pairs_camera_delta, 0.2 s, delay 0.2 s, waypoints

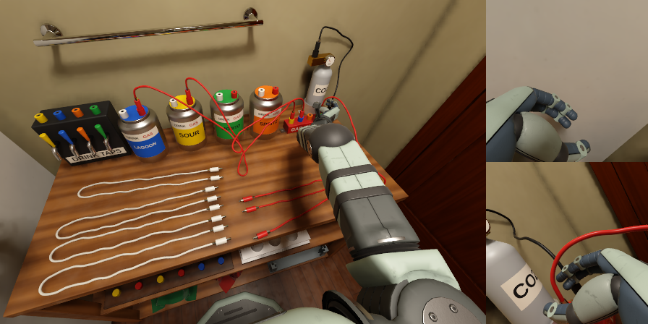R 326 -236 812, -13 -69 71, 99 -13 6, 27, tips 12 19 105, 20 59 105, 6 59 105, -8 34 55. L -607 96 450, -32 -40 86, 89 -44 13, 27, tips 13 -20 104, 20 -59 105, 5 -59 106, -8 -34 55. Base. Head -16 50. Camera 584, 0 -64 -77

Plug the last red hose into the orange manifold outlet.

R: position x=+5 y=+29 z=-20 rotation rx=+0.4 ry=-0.2 rz=+0.1 grip=-1 thumb thumb_x=+0 thumb_y=+0 thumb_z=+0 index index_x=+0 index_y=+0 index_z=+0 middle middle_x=+0 middle_y=+0 middle_z=+0 ring ring_x=+0 ring_y=+0 ring_z=+0 | L: position x=+0 y=+0 z=+1 rotation rx=+0.0 ry=+0.0 rz=+0.1 grip=+1 thumb thumb_x=-1 thumb_y=+1 thumb_z=+0 index index_x=+0 index_y=+0 index_z=+0 middle middle_x=+0 middle_y=-2 middle_z=-1 ring ring_x=+0 ring_y=+0 ring_z=+0 | base forward=+0 left=+0 turn_left=+0.0
